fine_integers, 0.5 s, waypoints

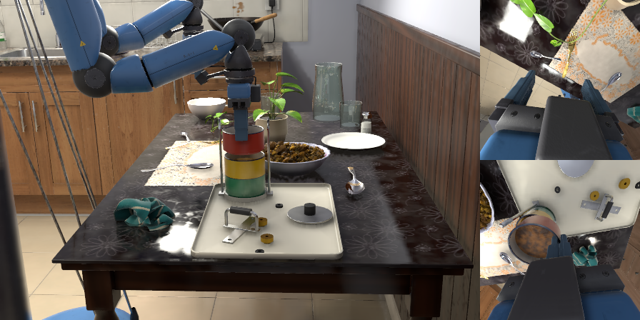R 464 -273 179, 0 -1 -100, -40 -92 1, 5. L 515 343 234, 0 0 -100, 0 -100 0, 94. Base. Camera 45 -1526 525, 30 91 -29, 95 -32 -3
46351,-27327,17861,30679,-6325,75,470,51499,34330,23356,-31411,-1,8,9400,0,0,0

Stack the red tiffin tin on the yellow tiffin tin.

47141,-25594,15581,30799,-6350,75,0,51482,34331,23361,-31416,0,3,9400,16,4,-1
